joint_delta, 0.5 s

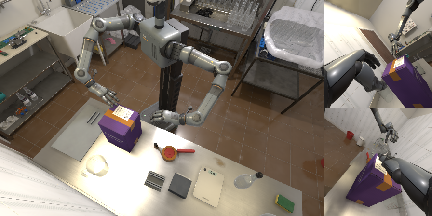R joints 101 28 -120 63 5 56 76, 563 109 328, -6 19 -98, -33 92 20, 26, tips 58 103 74, 33 142 97, 6 151 105, -22 144 97. L joints -60 80 34 97 -2 59 72, 413 465 400, 46 -45 -77, -55 54 -64, 52, tips 17 -12 124, 27 -81 125, 6 -81 125, -16 -81 121. Torso joints 819. Base. Camera 706 819 1195, -38 -42 -83, -79 62 4

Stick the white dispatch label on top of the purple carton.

R466585502466501586462499t499500500i500500500m500502496r500500501 L501501497498501501499501t500500500i500500500m500500500r500500500 B500500500
